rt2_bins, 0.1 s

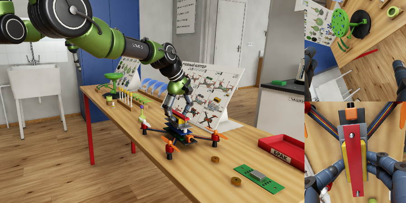R 576 -173 881, 0 1 -100, -97 22 0, 31, tips 0 -24 144, 12 24 146, -12 24 146. L 482 494 1065, 59 41 -70, -58 -39 -72, 126, tips 0 75 145, 12 -74 147, -12 -74 147. Base. Camera 47 -690 1148, 59 76 -27, 79 -62 -1

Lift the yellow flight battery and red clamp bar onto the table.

0 128 128 129 128 128 128 223 128 128 128 128 128 128 128 128 128 128 128 128 128 128 128 0 128 128 128 128 128 128 128 128 128 128 128 128
